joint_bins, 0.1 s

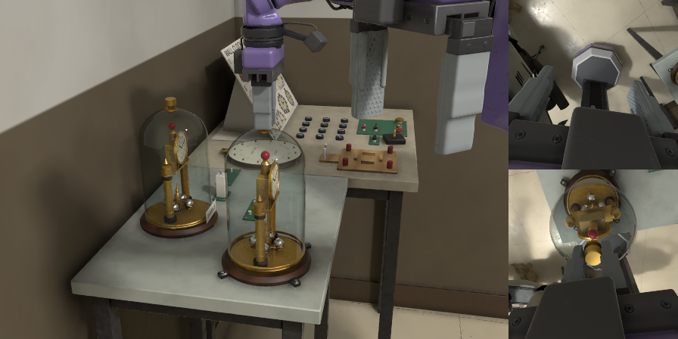R joints 131 80 55 119 -45 -111 113, 421 -345 272, 0 1 -100, -63 -78 0, 21. L joints 142 19 46 82 -9 -99 70, 531 125 414, 0 0 -100, 0 -100 0, 94. Torso joints 819. Base. Camera 836 473 551, -40 -84 -37, -90 44 -2

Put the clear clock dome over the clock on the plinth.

127 128 127 129 126 130 127 0 128 128 128 128 128 128 128 255 128 128 128 128
